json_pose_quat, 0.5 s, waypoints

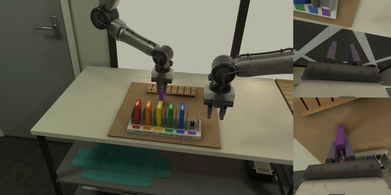R 27 -115 94, 0 0 -100, -37 93 0, 19. L 181 199 174, 0 0 -100, -42 91 0, 32. Base. Camera 887 405 692, -69 -49 -54, -57 82 -1
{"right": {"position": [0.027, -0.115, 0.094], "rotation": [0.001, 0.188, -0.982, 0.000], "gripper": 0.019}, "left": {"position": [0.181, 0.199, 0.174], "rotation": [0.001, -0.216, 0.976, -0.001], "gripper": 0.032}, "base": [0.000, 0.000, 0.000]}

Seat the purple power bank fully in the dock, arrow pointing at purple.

{"right": {"position": [0.037, -0.094, 0.163], "rotation": [0.001, 0.192, -0.981, 0.000], "gripper": 0.000}, "left": {"position": [0.181, 0.246, 0.207], "gripper": 0.079}}
